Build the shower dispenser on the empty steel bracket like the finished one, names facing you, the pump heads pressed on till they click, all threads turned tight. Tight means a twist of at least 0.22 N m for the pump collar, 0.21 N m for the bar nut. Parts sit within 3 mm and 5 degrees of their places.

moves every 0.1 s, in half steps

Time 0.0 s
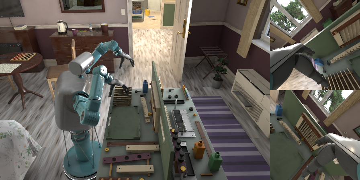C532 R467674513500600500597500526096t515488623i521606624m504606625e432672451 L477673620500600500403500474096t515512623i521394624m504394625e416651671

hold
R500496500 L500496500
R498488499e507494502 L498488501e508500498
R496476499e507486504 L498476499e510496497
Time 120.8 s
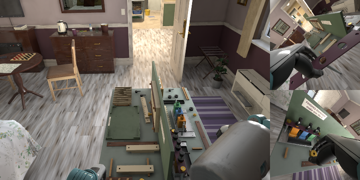C532 R624706436500600500416500554020t514528624i521564625m504563625e680644364 L466678353500600500495500400044t515484625i521426626m503425625e448644260

B452444547
B451444547
B451444547
Lm501503499 B451443547
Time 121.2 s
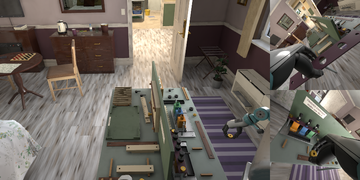C532 R635706445500600500410500543020t514528624i521564625m504563625e703644384 L489678343500600500508500400044t515484625i521426626m503425625e488644247

B452444547
B452445547
B453445546
B453446545
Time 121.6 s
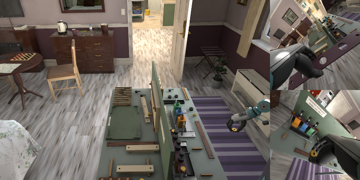C532 R648706459500600500404500528020t514528624i521564625m504563625e723644406 L520678335500600500524500403044t515484625i521426626m504425625e530644241

B454448544
Rt502510498 B456449543
B457450542
B458452541
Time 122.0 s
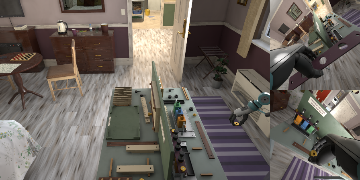C532 R657706472500600500401500515020t515528625i521564625m504563625e738644430 L547678332500600500537500407044t515484625i521426626m504425625e569644240

B459454539
B461455537
B462457536
B464460534
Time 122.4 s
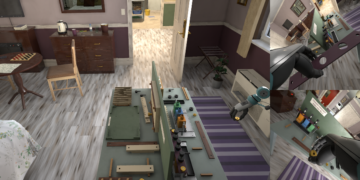C532 R663706485500600500400500503020t515528625i521564625m504563625e748644452 L570678333500600500548500412044t515484625i521426626m504425625e603644244

B466462532
B469464530
B471467528
B473470526
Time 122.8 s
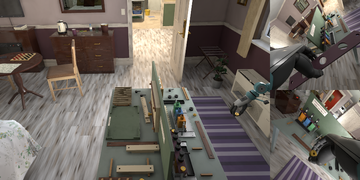C532 R667706495499600500400499494020t515528625i521564625m504563625e755644471 L589678335500600500556500417044t515484625i521426626m504425625e630644250

B475473524
B477475522
B480478519
B482481516
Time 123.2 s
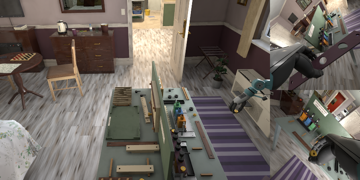C532 R669706503499600500401499487020t515528625i521564625m504563625e759644484 L602678338500600500561500421044t515484625i521426626m504425625e648644255

Rt500509498 B485484514
B488487511
B491490509
B493493506
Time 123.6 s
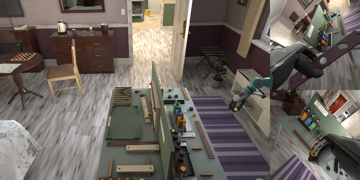C532 R670706507499600500401499483020t515528625i521564625m504562625e760644491 L609678340500600500564500423044t515484625i521426626m504425625e658644259

B496496503
B499498501
B501494500
B502486500
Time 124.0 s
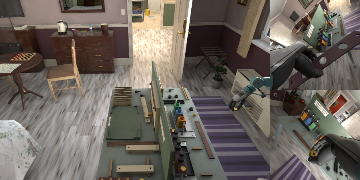C532 R670705508499600500401499483020t515528625i521564625m504563625e761645494 L610678340500600500564500423044t515484625i521426626m504425625e660644260

B503478500
B504470500
B505463500
B506456501
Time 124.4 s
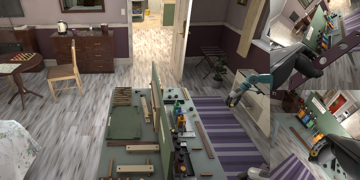C532 R669706519499600500401499483020t515528625i521564625m504563625e759644506 L609678351500600500564500423044t515484625i521426626m504425625e658644273

B507450501
B508445500
B509441500
B509437501
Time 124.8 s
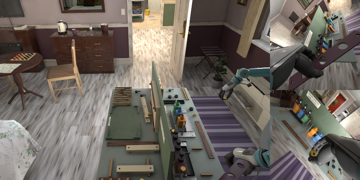C532 R665706545499600500401499483020t515528625i521564625m504562625e755644530 L605678377500600500564500424044t515484625i521426626m504425625e655644296

B509434501
B509432500
B510431500
B510430500
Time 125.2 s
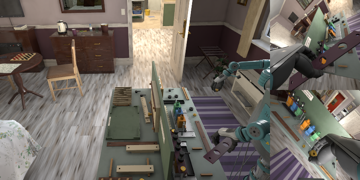C532 R661706575499600500402499483020t515528625i521564625m504562625e751644560 L601678407500600500565500424044t515484625i521426626m504425625e651644326

Lt502490499 B510431501
B509434501
Rt499509498 B509437500
B508440500
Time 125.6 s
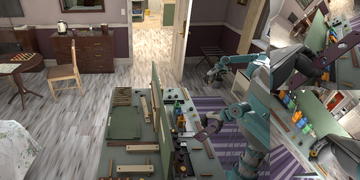C532 R656706604499600500402499482020t515528625i521564625m504563625e746644589 L597678436500600500565500424044t516484625i521426626m504425625e647644356

B508444501
B507450501
B506456500
B505462500
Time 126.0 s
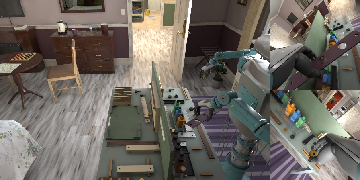C532 R653706627500600500402499482020t514528625i521564625m504563625e743645612 L593678459500600500565500424044t516484625i521426626m504425625e644644378

B505469500
B504477500
B502485500
B501493500
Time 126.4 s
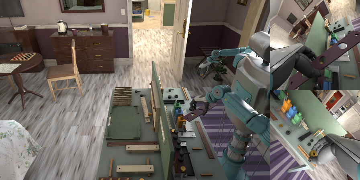C532 R651706637500600500402499482020t514528625i521564625m504563625e741645623 L591678469500600500565500424044t516484625i521426626m504425625e642644389

Lt500490498m500502500
hold
hold
hold
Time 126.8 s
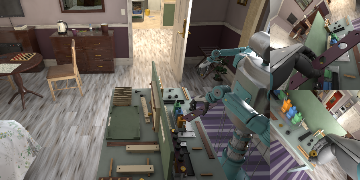C532 R651706637500600500402499482020t514528625i521564625m504563625e741645623 L591678469500600500565500424044t515484624i521426626m504425625e642644389

L498514522502492502500
Rt501510498 L496530545504482502500
L492548569506474503500
L490558585509466505500
